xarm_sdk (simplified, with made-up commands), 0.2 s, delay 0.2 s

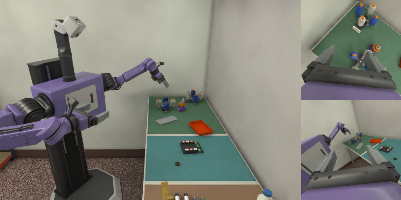R 363 -120 307, -3 100 -7, 99 2 -12, 94. L 260 668 182, 29 51 -81, 87 -50 0, 94. Camera 948 -638 667, -49 78 -39, 85 52 -1
right.set_servo_cartesian([362.6, -120.3, 307.0, -120.0, -81.9, 31.5])
right.set_gripper_position(850)
left.set_servo_cartesian([260.4, 667.6, 182.1, -179.9, -35.9, 60.1])
left.set_gripper_position(846)

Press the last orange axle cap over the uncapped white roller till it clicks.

finish()
